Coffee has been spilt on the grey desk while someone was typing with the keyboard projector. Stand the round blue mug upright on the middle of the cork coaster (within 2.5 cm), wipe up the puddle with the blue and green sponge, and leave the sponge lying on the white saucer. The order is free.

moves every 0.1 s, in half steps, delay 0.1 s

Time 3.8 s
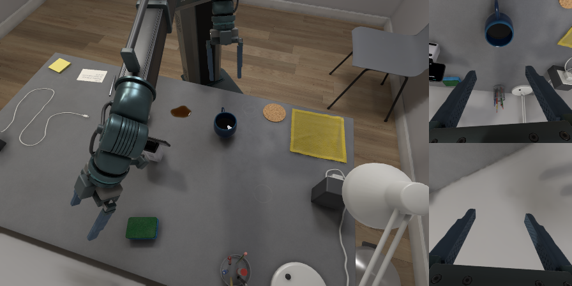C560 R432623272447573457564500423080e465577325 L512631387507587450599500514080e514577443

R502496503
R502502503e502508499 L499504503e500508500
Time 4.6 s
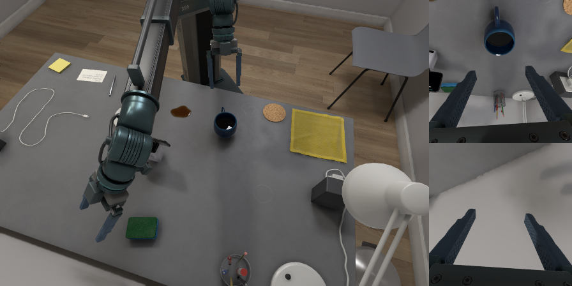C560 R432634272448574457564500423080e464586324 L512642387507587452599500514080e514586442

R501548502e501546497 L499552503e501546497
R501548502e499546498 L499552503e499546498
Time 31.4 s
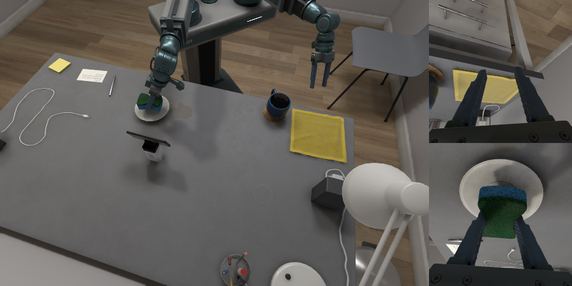C560 R435681401456590505489501401043e463624423 L615679424510587451598500520045e594624475

R498538501e500540500 L499538503e498540501
R498532501e500534500 L499532503e498534501
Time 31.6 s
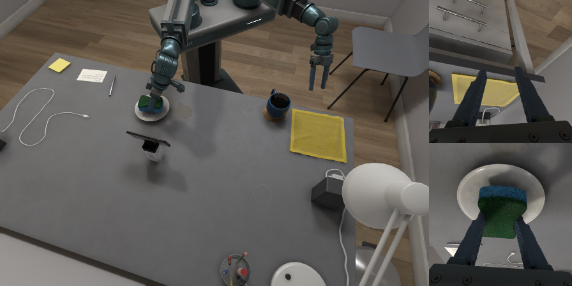C560 R435686401456590505489501401043e463630423 L615684424510587451598500520045e594630475

Re501518502 Le500518500
R501502502 L500502500
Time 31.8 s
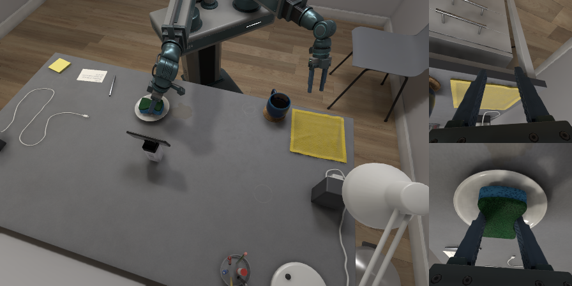C560 R435688401456590505489501401043e463631423 L615686424510587451598500520045e594631475

hold
hold
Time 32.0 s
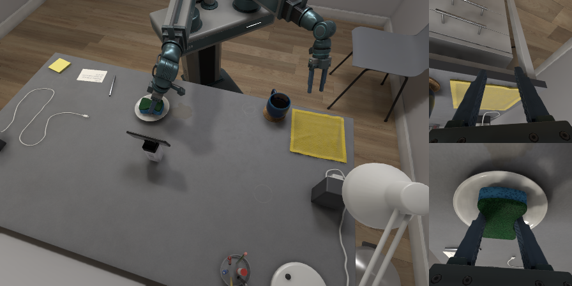C560 R435688401456590505489501401043e463632423 L615686424510587451598500520045e594632475

hold
R498498501498502501534
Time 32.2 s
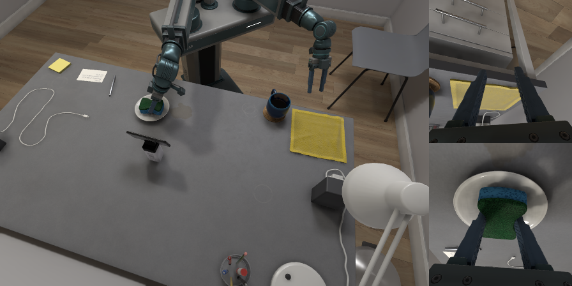C560 R435688401456590505489501401043e463632423 L615686424510587451598500520045e594632475

hold
R501498502500500500500
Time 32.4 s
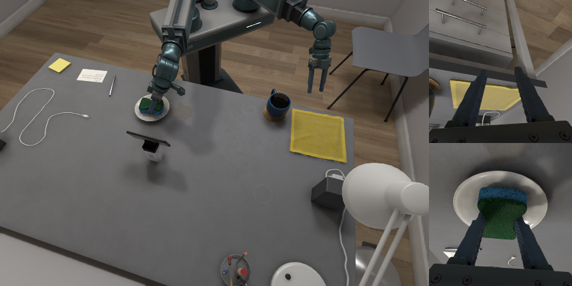C560 R435688401456590505488500401043e463632423 L615686424510587451598500520045e594632475

hold
hold
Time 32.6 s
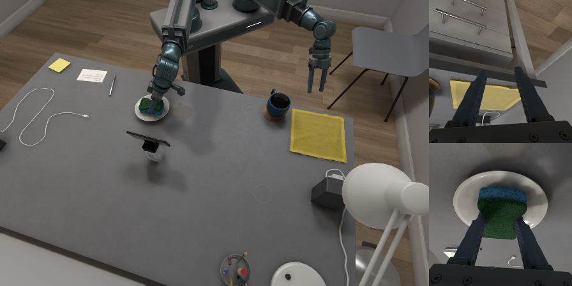C560 R435688401456590505488500401058e463632423 L615686424510587451598500520045e594632475

R498498501
hold
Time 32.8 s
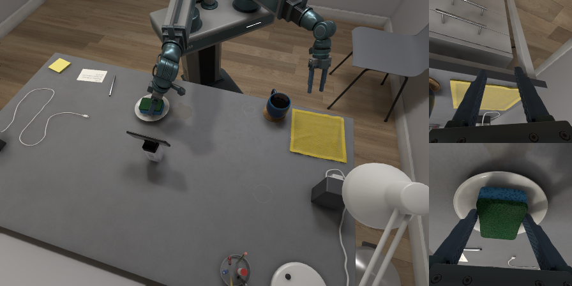C560 R435688401456590505488500401077e463632423 L615686424510587451598500520045e594632475

hold
hold
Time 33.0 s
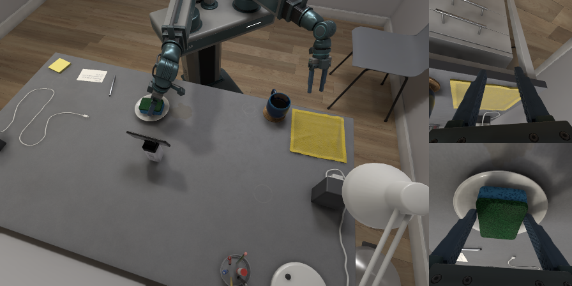C560 R435688401456590505488500401077e463632423 L615686424510587451598500520045e594632475

hold
R501496502 L501496502
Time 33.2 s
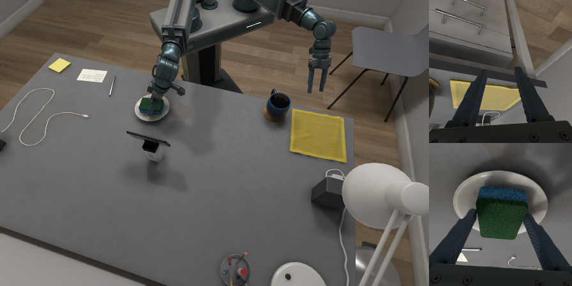C560 R435688401456590505488500401077e463632423 L615686424510587451598500520045e594632475

R501486502e500488500 L501486502e499488503
R500470500e500472500 L499470503e498472501
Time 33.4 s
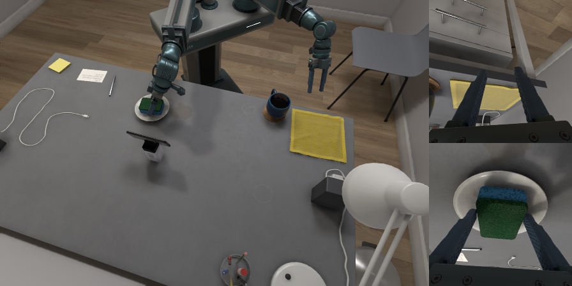C560 R435687401456590505488500401077e463631423 L616685424510587451598500520045e594631475

R498454501e502460499 L498452501e497460504
R498442501e504454500 L498442501e497454506
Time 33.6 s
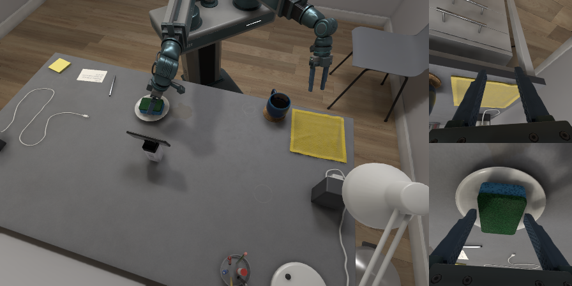C560 R435684401456590505488500401077e463629423 L615682424510587451598500520045e594629475

R499436503e507454501 L501436502e498454508
R501438502e506454499 L501440502e499454507
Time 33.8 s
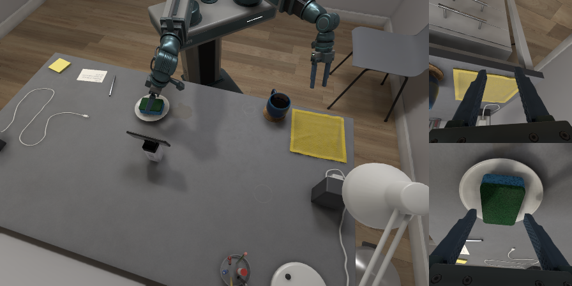C560 R434679401455589505488500401077e463624423 L615677424510586450598500520045e594624475

R501442502e503454501 L498442501e499454503
R500442500e500454500 L498442501e498454501
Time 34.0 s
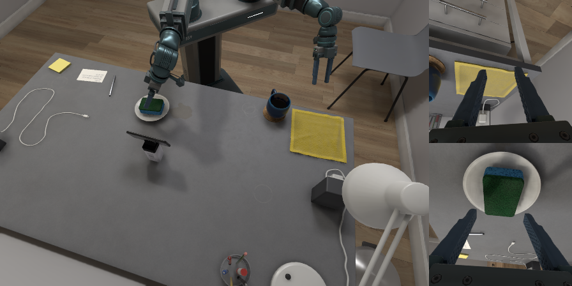C560 R435672401454589506488500401077e464617423 L615670424510586449598500520045e594617476

R498444501e500454500 L499444503e498454501
R499444503e500454500 L501444502e500454500
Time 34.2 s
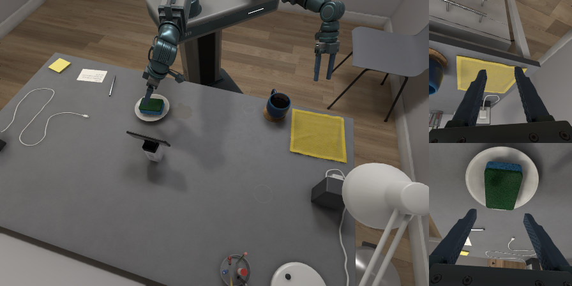C560 R435669401454589506488500401077e464614423 L615667424510585449598500520045e594614476

R499450503e497454502 L500450500e502454495
R501464502e494462501 L500464500e502462492
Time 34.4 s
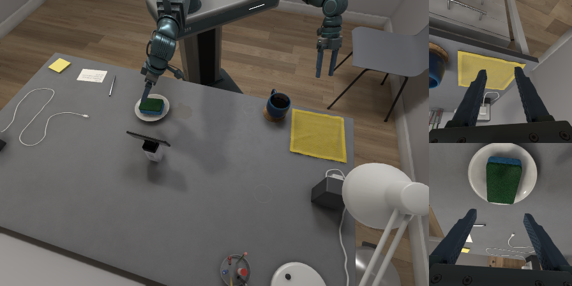C560 R435664401455589506488500401077e463609423 L616662424510586449598500520045e594609476

R500482500
hold
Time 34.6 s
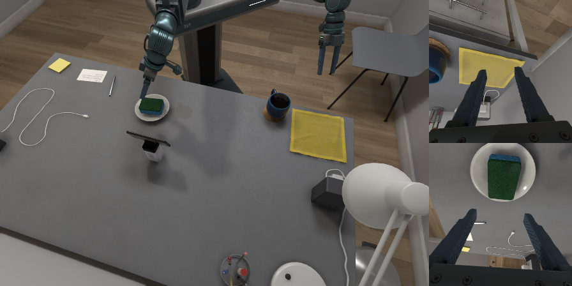C560 R435661401456590505488500401077e463605423 L615658424510587451598501520045e594605475

hold
hold
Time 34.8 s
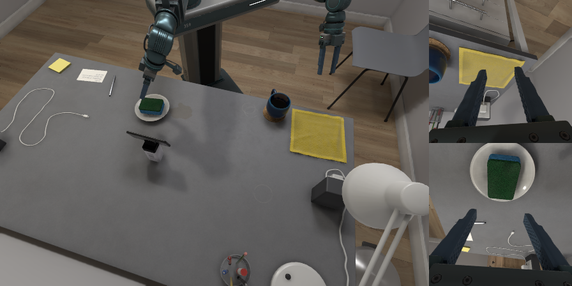C560 R435661401456590505488500401077e463604423 L615659424510587451598501520045e594604475

L499496503
hold
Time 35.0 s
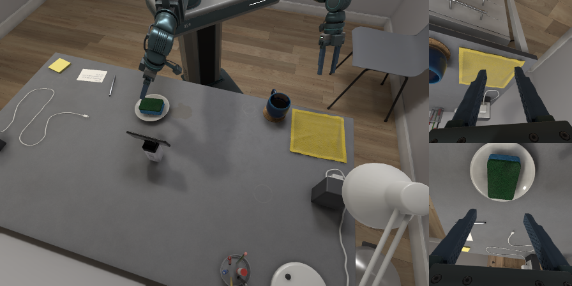C560 R435661401456590505488500401077e463604423 L615659424510587451598500520045e594604475

hold
hold
